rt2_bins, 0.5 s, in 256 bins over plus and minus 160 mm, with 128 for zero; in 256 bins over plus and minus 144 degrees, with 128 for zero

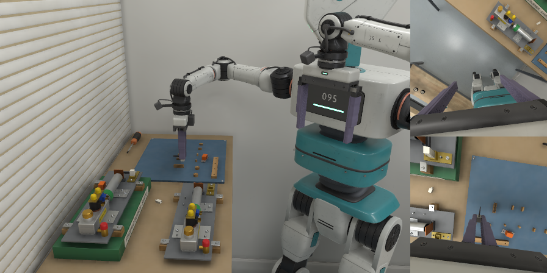R 345 -461 83, 0 -1 -100, -71 -71 0, 13. L 291 78 324, 0 0 -100, 0 -100 0, 128. Base. Camera 1098 562 664, -60 -71 -37, -76 65 0

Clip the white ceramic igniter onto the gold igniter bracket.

0 139 234 140 128 128 128 255 128 128 128 128 128 128 0 128 128 128
